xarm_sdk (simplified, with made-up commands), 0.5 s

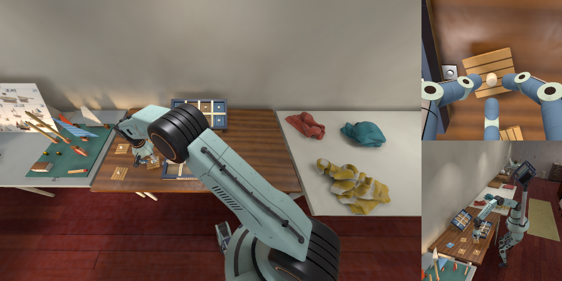R 461 419 46, 0 0 -100, 68 73 0, 27, tips 0 -22 147, 18 11 147, -19 11 146. Base. Camera 43 193 713, 56 -14 -82, -24 -97 0
arm.set_servo_cartesian([461.0, 419.5, 45.9, 180.0, -0.3, 137.1])
arm.set_gripper_position(162)
arm.move_thumb(0.0, -21.6, 146.7)
arm.move_index(18.5, 11.2, 147.1)
arm.move_middle(-18.5, 10.7, 146.5)
base.move(0.0, 0.0, 0.0)

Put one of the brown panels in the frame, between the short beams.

arm.set_servo_cartesian([462.0, 418.4, 20.9, 180.0, -0.3, 137.1])
arm.set_gripper_position(59)
arm.move_thumb(0.0, -12.7, 146.8)
arm.move_index(11.0, 6.2, 146.5)
arm.move_middle(-12.0, 6.3, 146.6)
